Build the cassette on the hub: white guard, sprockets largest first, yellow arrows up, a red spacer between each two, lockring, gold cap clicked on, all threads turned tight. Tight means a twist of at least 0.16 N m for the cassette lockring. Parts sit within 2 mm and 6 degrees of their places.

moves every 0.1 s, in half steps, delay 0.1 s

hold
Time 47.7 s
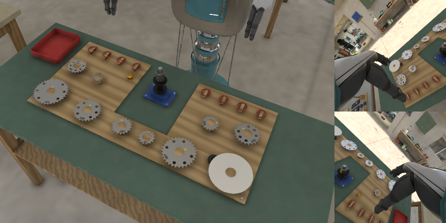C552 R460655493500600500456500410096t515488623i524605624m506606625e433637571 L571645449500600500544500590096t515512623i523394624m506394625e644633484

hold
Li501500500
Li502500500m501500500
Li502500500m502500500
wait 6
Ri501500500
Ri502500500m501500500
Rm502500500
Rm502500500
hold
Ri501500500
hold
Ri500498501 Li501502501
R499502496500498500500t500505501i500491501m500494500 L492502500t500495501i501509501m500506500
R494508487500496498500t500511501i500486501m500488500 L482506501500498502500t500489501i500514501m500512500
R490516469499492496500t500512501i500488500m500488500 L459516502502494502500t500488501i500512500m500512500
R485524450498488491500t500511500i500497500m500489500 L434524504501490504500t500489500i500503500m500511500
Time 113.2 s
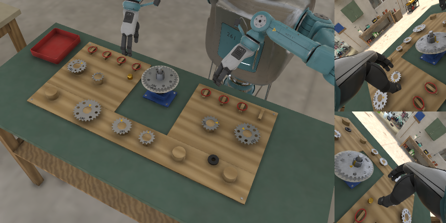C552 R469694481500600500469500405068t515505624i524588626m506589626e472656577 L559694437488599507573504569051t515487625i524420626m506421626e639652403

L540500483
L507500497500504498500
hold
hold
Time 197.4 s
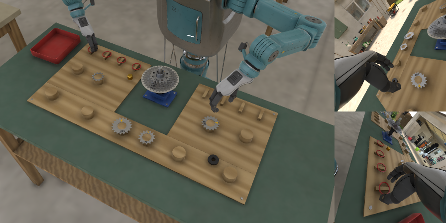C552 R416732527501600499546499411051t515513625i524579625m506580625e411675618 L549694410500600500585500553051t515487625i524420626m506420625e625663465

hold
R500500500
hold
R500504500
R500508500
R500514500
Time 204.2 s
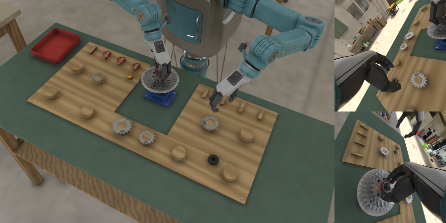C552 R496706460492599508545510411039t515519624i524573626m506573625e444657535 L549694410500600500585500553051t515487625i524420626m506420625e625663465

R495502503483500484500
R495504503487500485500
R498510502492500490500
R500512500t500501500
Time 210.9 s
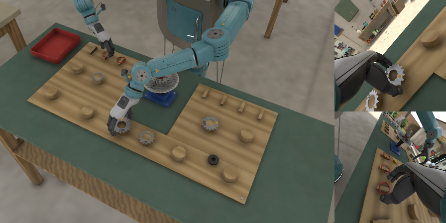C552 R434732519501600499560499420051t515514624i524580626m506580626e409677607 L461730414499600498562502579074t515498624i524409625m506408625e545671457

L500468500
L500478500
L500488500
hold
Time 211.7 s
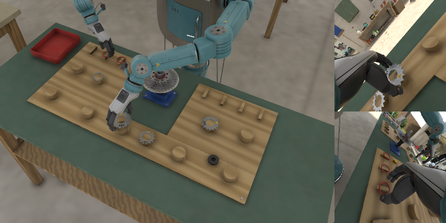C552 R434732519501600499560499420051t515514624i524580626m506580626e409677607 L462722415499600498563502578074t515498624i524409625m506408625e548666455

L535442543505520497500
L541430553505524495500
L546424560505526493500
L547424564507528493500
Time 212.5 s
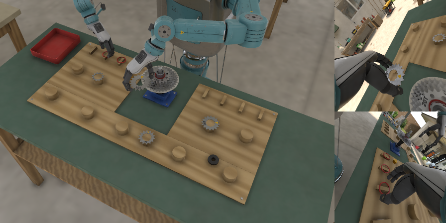C552 R434732519501600499560499420051t515514624i524580626m506580626e409677607 L480696439506600504586493551074t515498624i524409626m506408625e570652451

L563488583507528493500e555490500
L555506576507524493500
L545518562505518493500
L529538538505512495500
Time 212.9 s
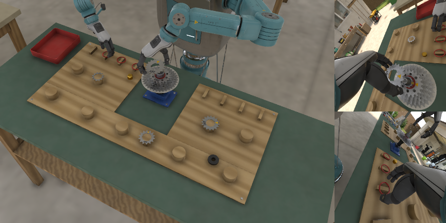C552 R434732519501600499560499420051t515514624i524580626m506580626e409677607 L493695456511599505593488534074t515498624i524409626m506408625e582650451

L515550519
L505544507
L502530502
L500516500
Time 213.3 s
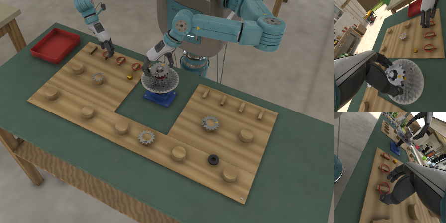C552 R434732519501600499560499420051t515514624i524580626m506580626e409677607 L496704460513599507594486530074t515498624i524409626m506408625e585654450

hold
L500500500500502500500
hold
hold
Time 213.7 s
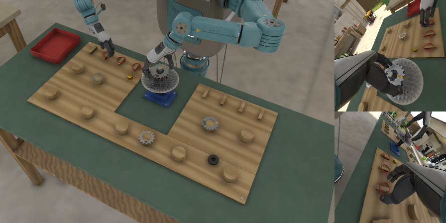C552 R434732519501600499560499420051t515514624i524580626m506580626e409677607 L496705460513599507595486529074t515498624i524409625m506408625e585655450

R500504500 L500504500500498500500
R500508500 L498506500
R500514500 L498506500
R498518500 L500504500
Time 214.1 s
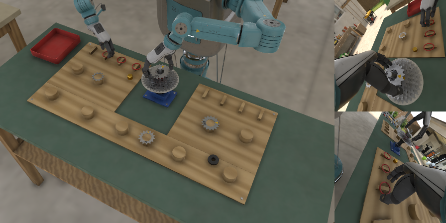C552 R434733519501600499560499420051t515514624i524580626m506580626e409678607 L496706460513599507594486530074t515498624i524409626m506408625e584656450

R498516500 Lt501497500
R500510500t500503501i500497500m500497500 L502502500
R500506500t500506501i500495500m500491500 L504500503500500502500
R500502500t500505500i500495500m500494500
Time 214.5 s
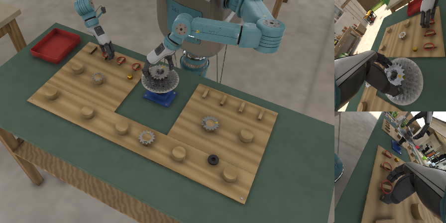C552 R434736519501600499560499420048t515515625i524578626m506578626e409679607 L496707460513599507594486530074t516498624i524409625m506408625e585656450

Rt500505500i500494500m500494500 L502500502497500506500
Rt500505500i500494500m500496500 L502502500496500509500
Rt500501499i500499499m500498499 L502502500496500509500
Rt500502499i499500499 L500500500497500507500
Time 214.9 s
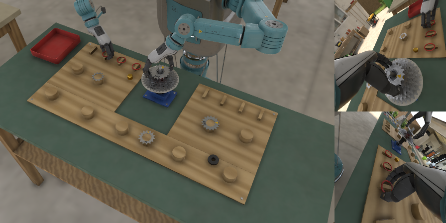C552 R434736519501600499560499420038t515519625i524572626m506572626e409679607 L496707460507600504595492530074t516497624i524408626m506408625e588657450

L500500502497500506500
L502502502499500506500
Ri500499500 L502502500499500506500
L502502500497500506500
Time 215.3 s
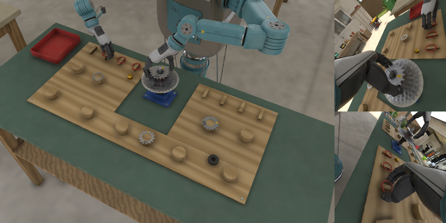C552 R434736519501600499560499420039t515519624i523573625m506572625e409679607 L496707460503600503595497530074t516497624i524408626m506408625e590658450

L502502500497500506500
L502502500497500507500
L502506500
R500498500 L500508500497500504500t500498500
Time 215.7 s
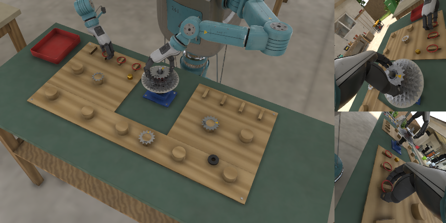C552 R434736519501600499560499420039t515519624i524573625m506572625e409679607 L496707460498600500595502530074t516497624i524408626m506408625e592659451

R500490500 L500506500t500499500i500501500m500501500
R500476500e498484500 L500502500500500502500t500501500i500499500m500499500
R500460500 Lt500502500i500498500m500497500e504496501
R500448500 Lt500502500i500498500m500496500
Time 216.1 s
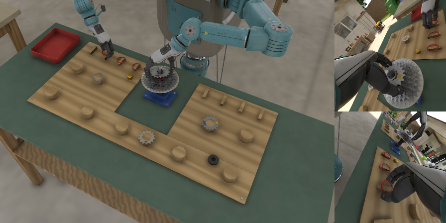C552 R434732519501600499560499420039t515519624i524573625m506572625e409677607 L496709460497600500595503530075t516498624i524408625m506409625e592660451

R500454500 Lt500503500i500497500m500496500
R500470502 Lt500506500i500495500m500495500
R500484500 Lt500505500i500496500
Lm500498500
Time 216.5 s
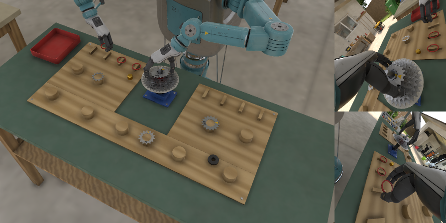C552 R434724519501600499560499420039t515519624i524573625m506572625e409674608 L496708460497600500595503530087t515504624i524402626m506402625e592659451

hold
hold
L500488500
L500474500t500496500i500502500m500503500
L500462500500502500500t500490500i500508500m500508500
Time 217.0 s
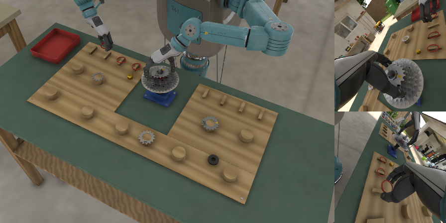C552 R434724519501600499560499420039t515519624i524573625m506572625e409674607 L496708460497600500595503530088t515505624i524402625m506402625e592659451

L500456500500506500500t500497500i500502500m500501500
L500460502498516498500t500497500i500501500m500501500
L498468502498524498500t499497500i500502500m500502500
L498478502498530498500t500494500i500504500m500505500
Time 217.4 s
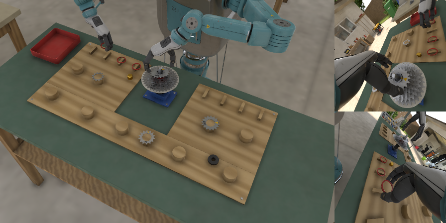C552 R434724519501600499560499420039t515519624i524573625m506572625e409674607 L496699460497600499597503525078t516499624i524406626m506406625e593656451

L500484502498534498500i500504500m500505500
L500490502498538498500i500504500m500505500e498498500
L498492502498538498500t500498500i499500500m500501500
L498494502498536498500t500497500i500501500m500501500
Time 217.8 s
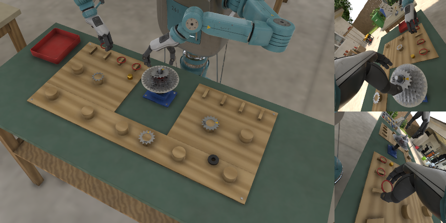C552 R434724519501600499560499420039t515519624i524573625m506572625e409674607 L496695460499600498600501497066t516493624i524411626m506412625e591655451

L500496502499536496500t500499500
L500496502499538496500t500501500i500503500m500501500
L500498502498538498500i500502500
L500500502498536498500
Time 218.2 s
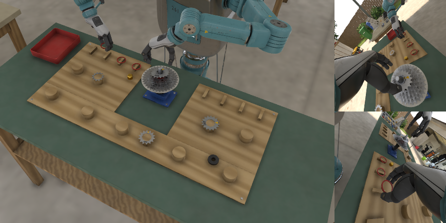C552 R434724519501600499560499420039t515519624i524573625m506572625e409674607 L496694461501600497595498469064t516492624i524413626m506413625e588657450

L500500502499536496500
L497500504499538496500
L497500504498538498500e472498499
L500502502496536497500
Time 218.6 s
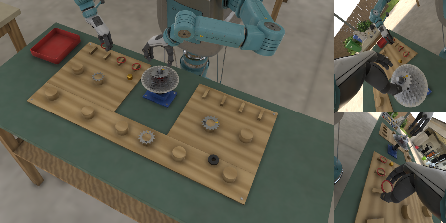C552 R434724519501600499560499420039t515519624i524573625m506572625e409674607 L496694461502600496585496448065t515493624i524413626m506413625e583659450

L500502502496536497500
L500504502499536496500
L500506502499536496500
L500506502498536498500
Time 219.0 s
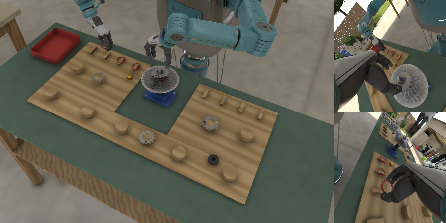C552 R434724519501600499560499420039t515519624i524573625m506572625e409674607 L496695462503600494567494426065t515493624i524413626m506413625e577659449

L498508502498536498500
L497512504499536496500
L499516504497536495500
L500520502496530497500
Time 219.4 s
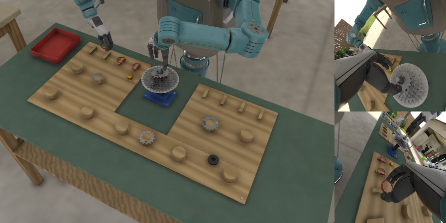C552 R434724519501600499560499420039t515519624i524573625m506572625e409674607 L495696462503600492545492411065t515493624i524413626m506413625e570661450

L500524500498522500500e485504501
L500526500500512500500
L500524500
L500516500
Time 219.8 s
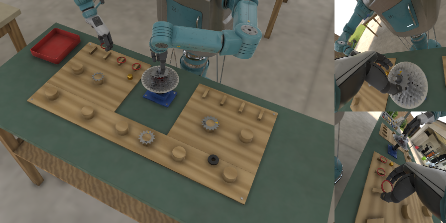C552 R434724519501600499560499420039t515519624i524573625m506572625e409674607 L495702462502600491529490405065t515493624i524413626m506413625e567663450

hold
hold
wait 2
L500502500
L500504500
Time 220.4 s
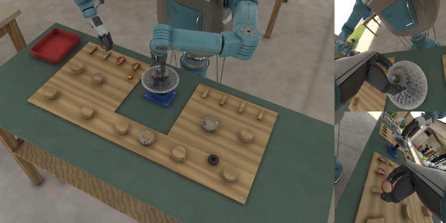C552 R434724519501600499560499420039t515519624i524573625m506572625e409674607 L495703462502600491529490405065t515493624i524413626m506413625e567663450

L500506500
L500506500
L500506500
L500504500
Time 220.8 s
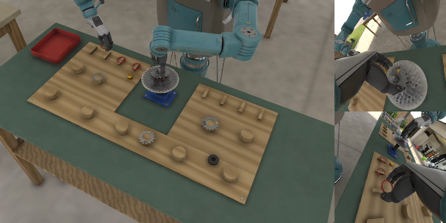C552 R434724519501600499560499420039t515519624i524573625m506572625e409674607 L495705462503600491529490405065t515493624i524413626m506413625e567664450

L500504500
hold
hold
hold
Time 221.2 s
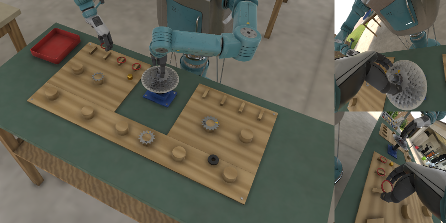C552 R434724519501600499560499420039t515519624i524573625m506572625e409674607 L495705462503600491529490405065t515493624i524413626m506413625e567664450

hold
L500500498
L501500496
L501500496
L501500496
L500498498t500502500i500498500m500498500
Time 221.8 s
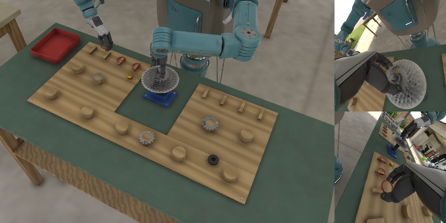C552 R434724519501600499560499420039t515519624i524573625m506572625e409674607 L496705462503600491529490405065t515493624i524413626m506413625e567664450

L500494502
L500488502m500499500
L500484502
L500482500
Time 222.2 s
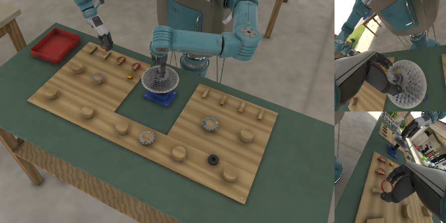C552 R434724519501600499560499420039t515519624i524573625m506572625e409674607 L496703462503600491529490405068t515494624i524411626m506411625e567663450

L500488498
hold
L500500500
hold
R502498498 L500496500t500503500i500498500m500498500
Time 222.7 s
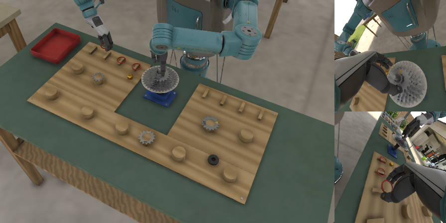C552 R434724519501600499560499420039t515519624i524573625m506572625e409674607 L496701462502600491529490405068t515494624i524411626m506411625e567663450

R508494491 L502484498500498500500t500506500i500495500m500495500
R518488483 L508472491500494500500m500495500
R537476466502500502500 L530466473502486500500
R554466451501500504500 L552470453504482503500e556490494
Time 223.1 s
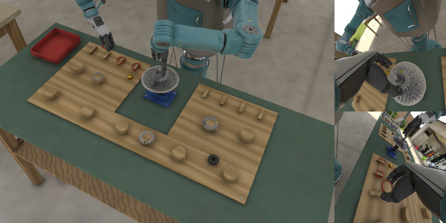C552 R436722516501600499560499420039t515519624i524573625m506572625e409674605 L497697460503600491532490406078t515500624i524407626m506407625e567661450

R565458439501500506500 L574484433506478503500e576494496
R570454434501500506500 L584502420506478503500
R572452432501500504500 L589522419506478503500
R574452433501500504500e518466406 L586540421506476501500
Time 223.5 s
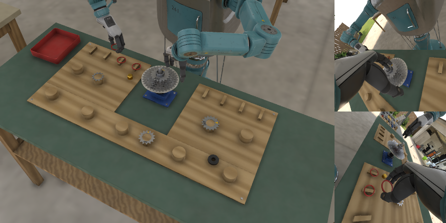C552 R450713503496600500560502420039t515519624i524573625m506572625e409669589 L513695446501600495547495412079t515500624i524407626m506406625e582661449

R572452432501500506500e526458407 L580556424504476501500
R572452432501500506500e536458405 L577568429504478503500
R572452432501500504500 L574574433504478503500
R574456433499500504500 L572576434504478503500
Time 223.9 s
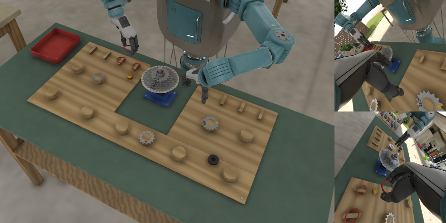C552 R468701487492600502560507420039t515519624i524573625m506572625e417660564 L532710428500600500563500422079t515500624i524407626m506406625e598669451

R574462431499500506500 L564576441504480501500e527520509
R577470429501500506500 L556574450502482500500
R579478426501500504500e579472419 L537560466500488500500
R577488427499500504500 L517544485500494500500
